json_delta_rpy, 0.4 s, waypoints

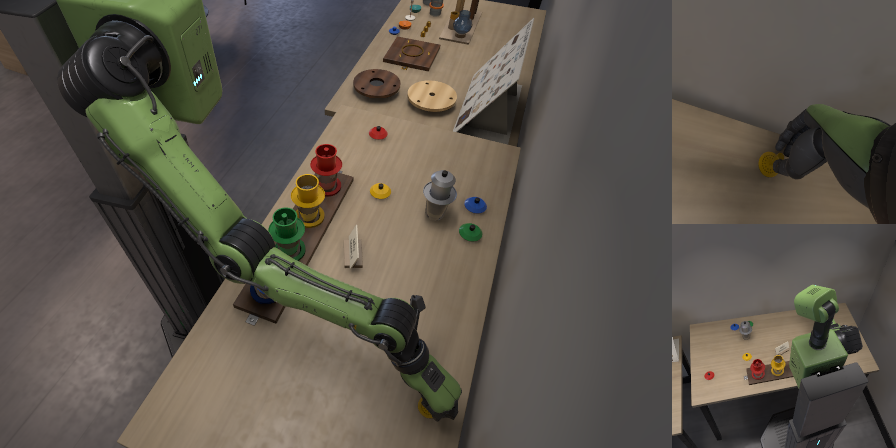R 667 -335 48, 0 0 -100, 91 -42 0, 13, tips 15 33 125, 24 61 125, 6 61 126, -10 40 66. Base. Camera 567 -647 900, -17 61 -77, 96 27 0

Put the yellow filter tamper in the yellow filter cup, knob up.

{"arm": {"position": {"x": 0.0, "y": -0.4, "z": -3.6}, "rotation": {"roll": 0.0, "pitch": 0.0, "yaw": 0.1}, "grip": 0.00, "thumb": {"thumb_x": 0.0, "thumb_y": 5.0, "thumb_z": 0.1}, "index": {"index_x": 0.0, "index_y": -6.2, "index_z": 0.0}, "middle": {"middle_x": 0.0, "middle_y": -8.6, "middle_z": 0.1}, "ring": {"ring_x": 0.0, "ring_y": 0.0, "ring_z": -0.7}}}
